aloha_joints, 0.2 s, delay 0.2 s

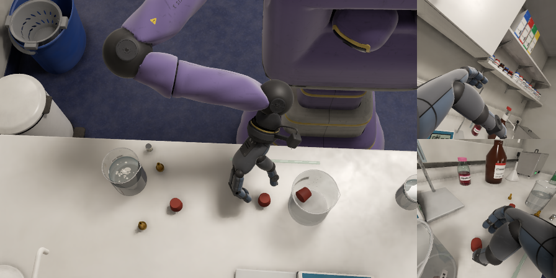R joints 83 46 -108 129 -152 92 -13, 457 -208 51, 43 34 -84, 46 -88 -12, 48, tips 17 9 106, 26 72 107, 7 72 107. L joints 49 25 -27 141 31 -57 99, 409 40 424, 16 -98 -7, -91 -12 -39, 83, tips 17 11 104, 26 -92 107, 7 -92 107. Torso joints 385. Camera 759 -228 1055, -37 -9 -92, -7 100 -7
[0.858, 0.429, -0.467, 2.466, 0.547, -0.997, 1.723, 1.00, 0.017, 0.011, 0.104, 0.026, -0.092, 0.107, 0.007, -0.092, 0.107, 1.457, 0.806, -1.879, 2.255, -2.653, 1.610, -0.230, 0.58, 0.017, 0.009, 0.106, 0.026, 0.072, 0.107, 0.007, 0.072, 0.107, 0.385]

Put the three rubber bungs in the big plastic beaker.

[0.859, 0.430, -0.467, 2.466, 0.548, -0.998, 1.724, 1.00, 0.017, 0.011, 0.104, 0.026, -0.092, 0.107, 0.007, -0.092, 0.107, 1.434, 0.757, -1.911, 2.170, -2.691, 1.556, -0.213, 0.38, 0.017, 0.017, 0.106, 0.026, 0.063, 0.107, 0.007, 0.063, 0.107, 0.385]
